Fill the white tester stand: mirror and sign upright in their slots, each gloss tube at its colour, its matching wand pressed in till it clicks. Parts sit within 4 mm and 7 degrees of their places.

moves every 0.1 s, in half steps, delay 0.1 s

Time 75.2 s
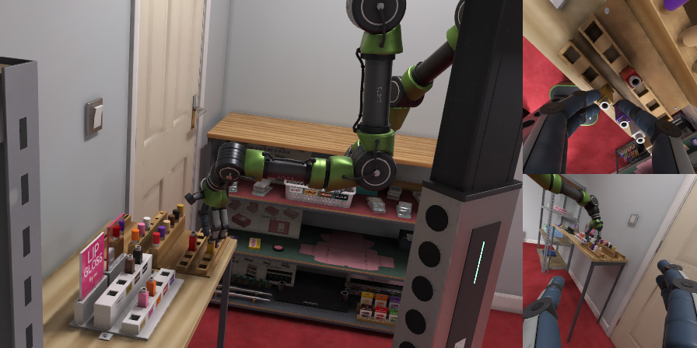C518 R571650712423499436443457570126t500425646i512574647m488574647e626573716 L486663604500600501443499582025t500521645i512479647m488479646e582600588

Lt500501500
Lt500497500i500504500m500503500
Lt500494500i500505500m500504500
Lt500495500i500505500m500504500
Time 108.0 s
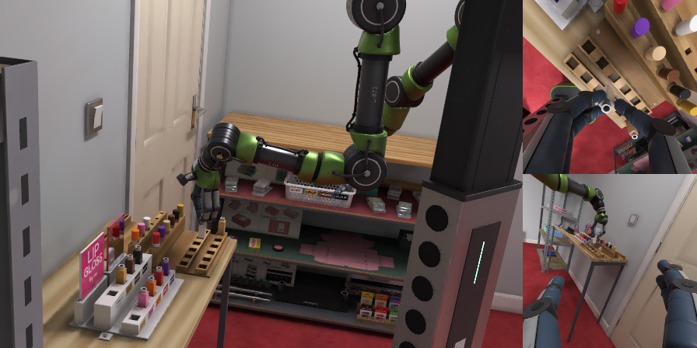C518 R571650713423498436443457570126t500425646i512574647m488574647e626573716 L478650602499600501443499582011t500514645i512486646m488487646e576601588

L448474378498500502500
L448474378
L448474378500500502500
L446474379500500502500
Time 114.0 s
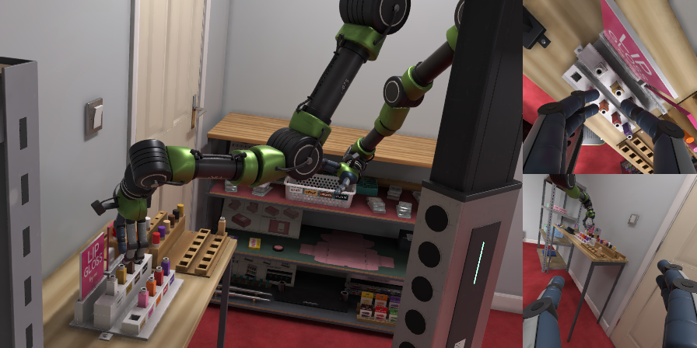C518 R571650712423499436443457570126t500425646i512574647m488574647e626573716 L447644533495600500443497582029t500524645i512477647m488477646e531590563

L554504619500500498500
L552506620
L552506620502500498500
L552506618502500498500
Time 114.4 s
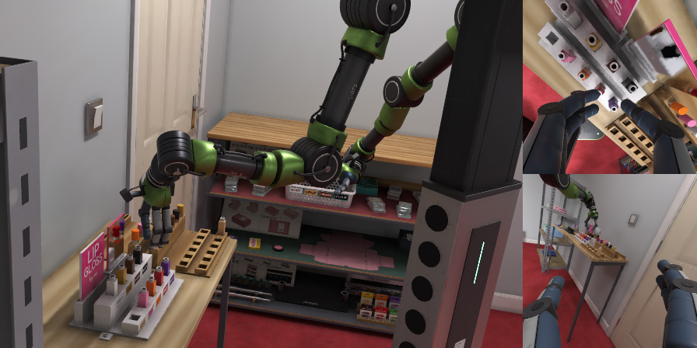C518 R571650712423499436443457570126t500425646i512574647m488574647e626573716 L456645555496600499443498582029t500524645i512477647m488477646e545598576

L554506617
L554506617502500498500
L554506617
L552506618502500498500
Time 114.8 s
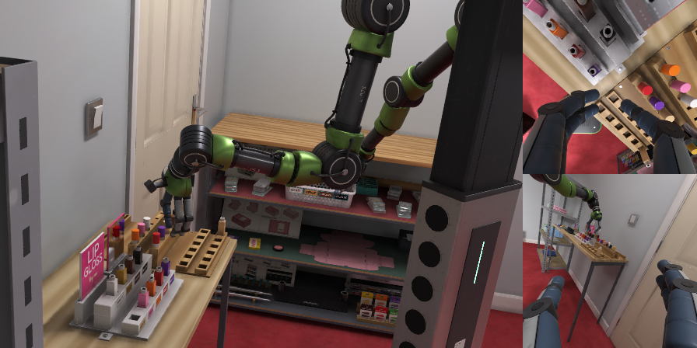C518 R571650712423499436443457570126t500425646i512574647m488574647e626573716 L466646577497600500443499582029t500524645i512477647m488477646e558601585

L552506618
L551506616
L551506616
L551506616502500498500
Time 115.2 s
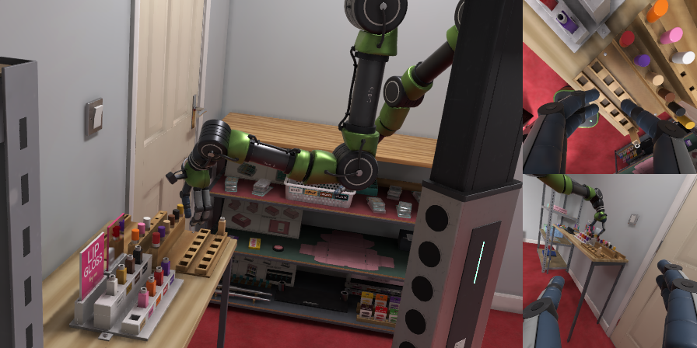C518 R571650712423499436443457570126t500425646i512574647m488574647e626573716 L475648598498600499443499582029t500524645i512477647m488477646e570601588

L552506618
L551506616
L551510614
L548516608
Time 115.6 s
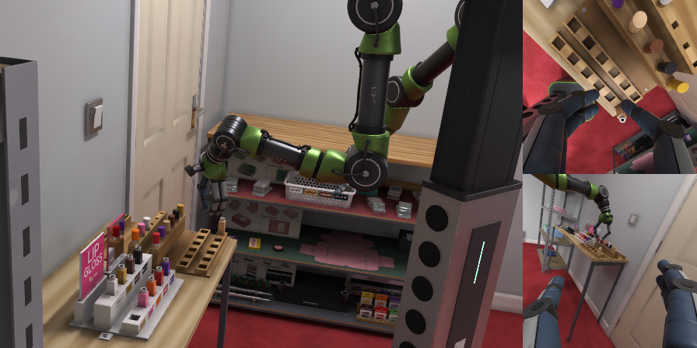C518 R571650712423498436443457570126t500425646i512574647m488574647e626573716 L484649620499600499443500582029t500524645i512477647m488477646e578601586

L539526589502500500500
L527538557
L514538528
L505526509
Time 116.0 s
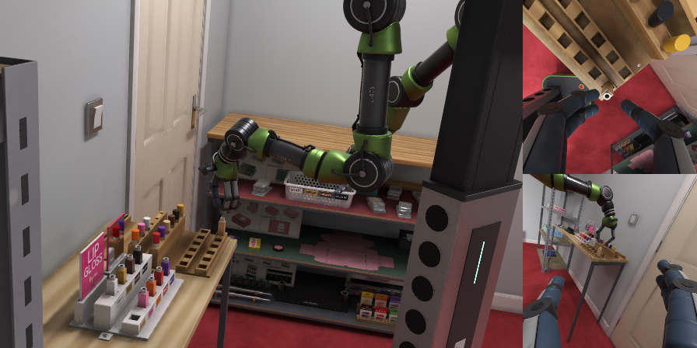C518 R571650713423498436443457570126t500425646i512574647m488574647e626573716 L490654635499600499443500582029t500524645i512477647m488477646e579601583

hold
L502504498
hold
hold
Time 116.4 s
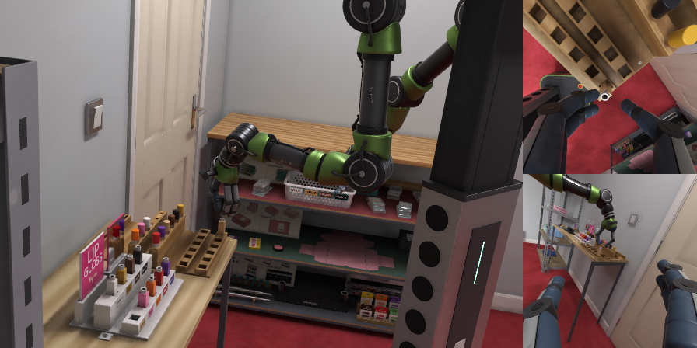C518 R571650712423498436443457570126t500425646i512574647m488574647e626573716 L491657635499600500443500582029t500524645i512477647m488477646e579601583

hold
hold
L500498498
L499498496
hold
L500500498
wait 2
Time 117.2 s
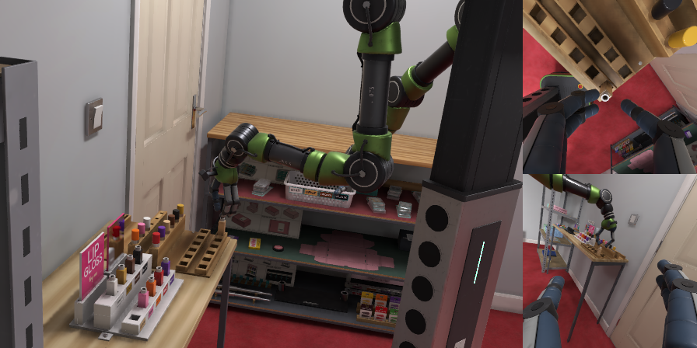C518 R571650712423498436443457570126t500425646i512574647m488574647e626573716 L490657635499600500443500582029t500524645i512477647m488477646e579601583

hold
L502512498
L502526498500500498500t500498500i500502500m500502500
L502536498i500503499
L502534498i500502500
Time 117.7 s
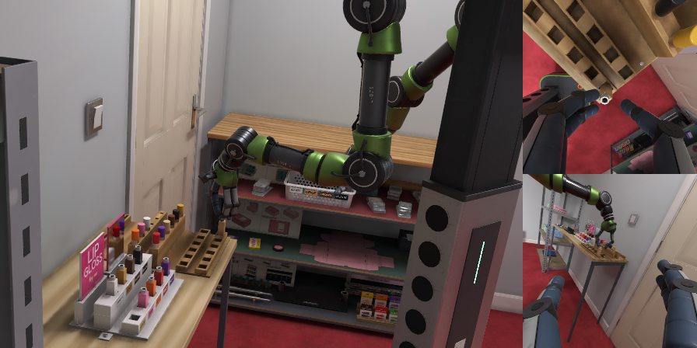C518 R571650712423498436443457570126t500425646i512574647m488574647e626573716 L490660635500600500443500582028t500523645i512478647m488478646e579601583

L502522500t500497499i500503499m500503499
Lt500501500i500499500m500500501
Lt500497499i500502499m500503499
L502500498t500499501i500502501m500502501
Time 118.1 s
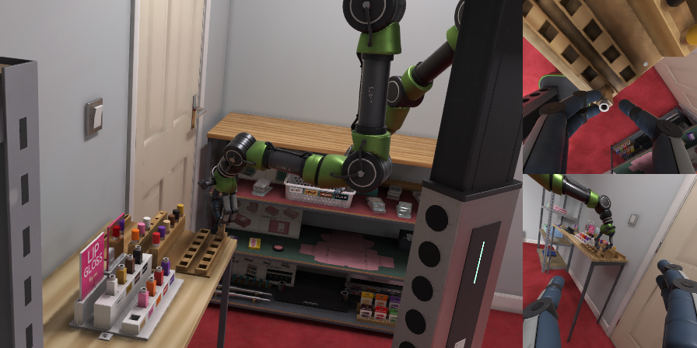C518 R571650713423499436443457570126t500425646i512574647m488574647e626573716 L490664635500600500443500582025t500521645i512480646m488480647e578601583

Lt500497501i500504501m500505500
Lt500497501
Lt500496500i500505500m500505500
Lt500495500i500506500m500505500
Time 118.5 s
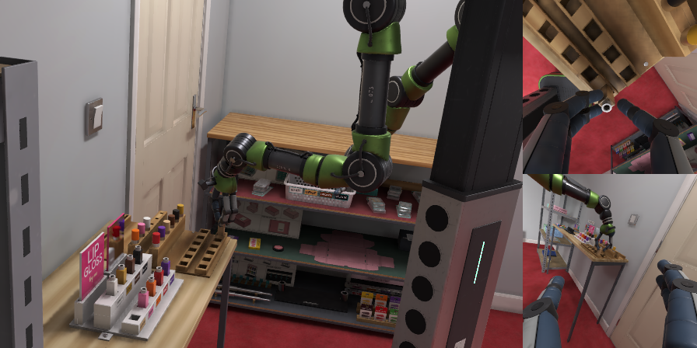C518 R571650713423498436443457570126t500425646i512574647m488574647e626573716 L491664635500600500443500582018t500518645i512483647m488484647e578601583

Lt500495500i500506500m500505500
Lt500499500i500502500m500501500
Lt500494497i500505497m500505497
Lt500488494i500510495m500509495
Lt500484492i500513494m500512494
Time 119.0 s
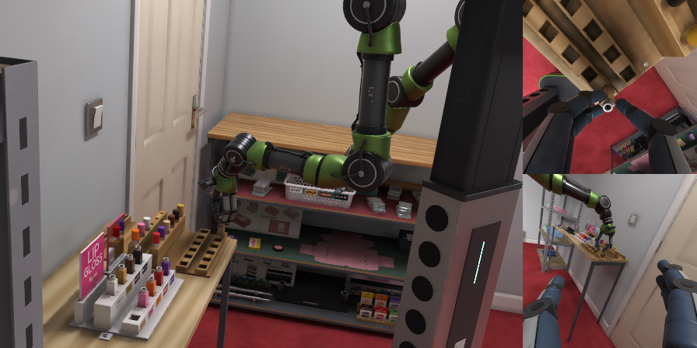C518 R571650712423498436443457570126t500425646i512574647m488574647e626573716 L491664635500600500443500582014t500517646i512485647m488486647e578601583

L500494498m500511496
L500476498t500486494
L499454492t500487495i500513495
L491446465t500492497i500510496m500508497
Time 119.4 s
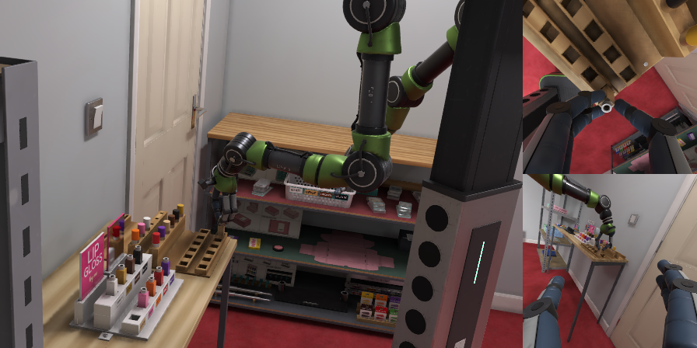C518 R571650712423498436443457570126t500425646i512574647m488574647e626573716 L490663635500600500443500582011t500514644i512486646m488487646e578601583

L482450432
L471464401
L466474382t500490496
L463482372t500489496i500511496m500509497
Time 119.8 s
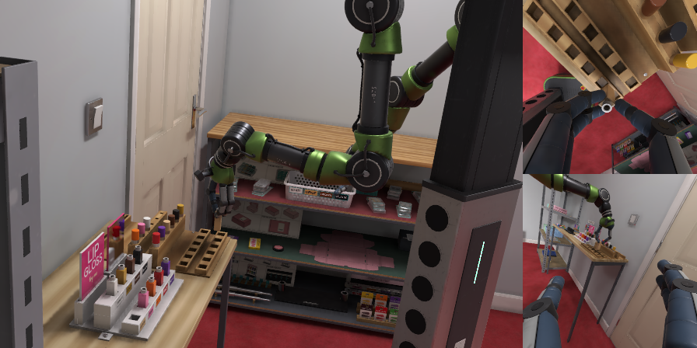C518 R571650713423498436443457570126t500425646i512574647m488574647e626573716 L487654625500600500443500582011t500515644i512486646m488488646e580601584

L463484370t500487495i500512495m500510496
L463486370t500486495i500513495m500511496
L463486370
L463488370496500499500
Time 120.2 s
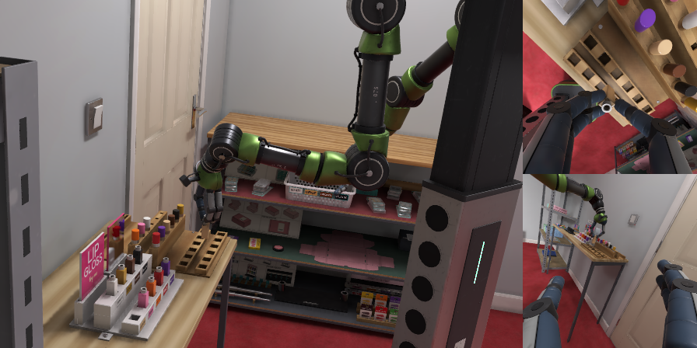C518 R571650712423498436443457570126t500425646i512574647m488574647e626573716 L481651602500600501443500582010t500514644i512486646m488488646e577601588

L463486370
L463486370
L463486370
L463486370
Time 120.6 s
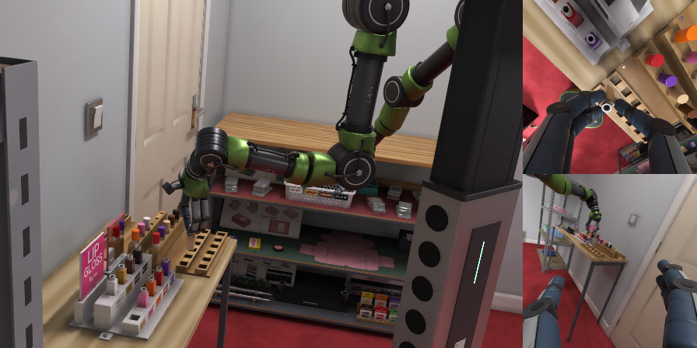C518 R571650712423498436443457570126t500425646i512574647m488574647e626573716 L474649579500600500443501582010t500514644i512486646m488488646e566601587

L463486370498500498500
L463484370
L465484372
L465484372
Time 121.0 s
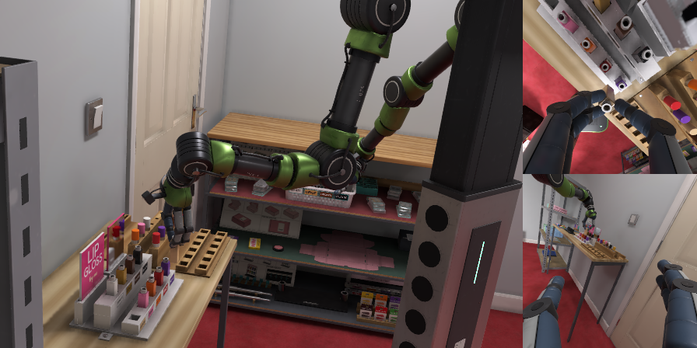C518 R571650712423499436443457570126t500425646i512574647m488574647e626573716 L466647556501600499443501582010t500514644i512486646m488488646e553600580

L465486372
L463486372
L465494374498500498500
L469516385
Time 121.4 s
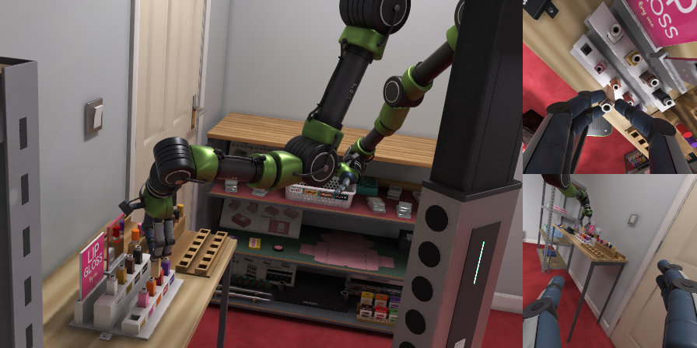C518 R571650712423499436443457570126t500425646i512574647m488574647e626573716 L460644533502600499443502582010t500514644i512486646m488488646e540594568

L476542404
L485558440
L494556471
L501540492
